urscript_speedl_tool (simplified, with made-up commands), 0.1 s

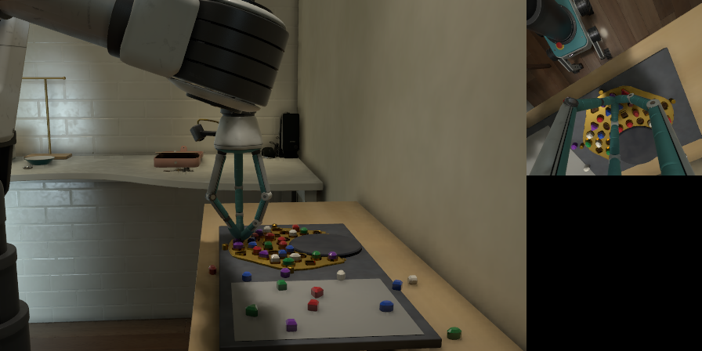R -40 265 924, 0 100 1, 83 -1 56, 0, tips 0 -4 197, 5 4 200, -5 4 199. Base. Camera 301, 0 17 98, 100 0 0

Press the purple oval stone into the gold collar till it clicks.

speedl(in_tool([0.000, 0.000, 0.000, 0.00, 0.00, 0.00]), a=5)
rq_move(255)
set_thumb([0.000, 0.000, 0.000])
set_index([0.000, 0.000, 0.000])
set_middle([0.000, 0.000, 0.000])
set_base([0.000, 0.000, 0.00])
